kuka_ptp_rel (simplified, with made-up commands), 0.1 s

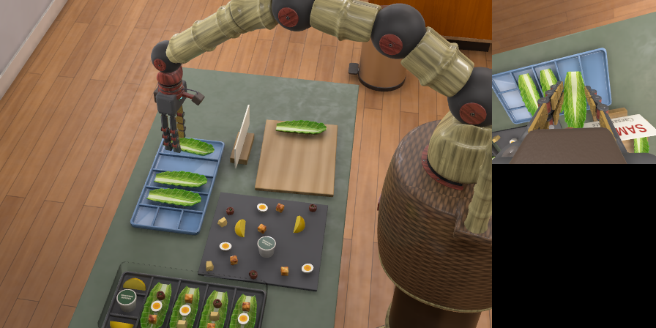R joints 3 59 19 52 0 51 -3, 797 -36 965, -2 0 -100, 1 -100 0, 47. Torso joints 422. Base. Camera 47 1314 2316, 27 -67 -69, -93 -37 -1

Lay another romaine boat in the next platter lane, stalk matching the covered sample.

PTP_REL {A1 -0.25, A2 1.83, A3 -0.40, A4 -1.43, A5 -0.16, A6 -0.10, A7 -1.58}
GRIP(42.2)
